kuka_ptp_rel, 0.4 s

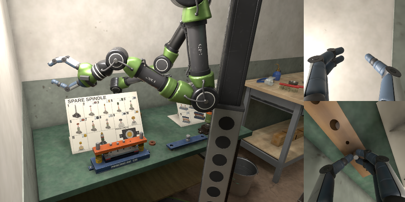R joints -1 20 48 -44 -63 -86, 565 -283 849, 0 0 -100, -27 96 0, 4, tips 0 -11 145, 12 12 146, -12 9 146. L joints 18 -20 139 0 -66 0, 512 354 1285, 96 29 4, 4 1 -100, 50, tips 0 35 145, 12 -33 146, -12 -33 147. Torso joints 837. Base. Camera -31 983 1489, 25 -90 -37, -96 -28 4

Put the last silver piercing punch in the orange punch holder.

R: PTP_REL {A1 -1.73, A2 -4.33, A3 19.21, A4 2.44, A5 -11.39, A6 -10.88}
R: GRIP(1.7)
L: GRIP(50.4)
